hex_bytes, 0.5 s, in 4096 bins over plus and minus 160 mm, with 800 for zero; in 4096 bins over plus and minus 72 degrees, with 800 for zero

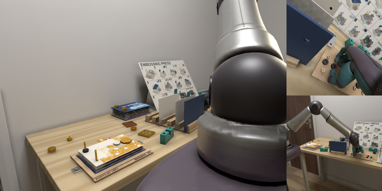R 294 291 860, 0 100 0, -67 0 74, 13, tips 18 27 107, 18 67 108, 6 43 74, -10 40 66, -21 39 60. Base. Camera 298, -1 21 98, 100 3 0

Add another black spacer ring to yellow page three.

800800800800800800F6580184080080A791802800800800800800800800800800800800800
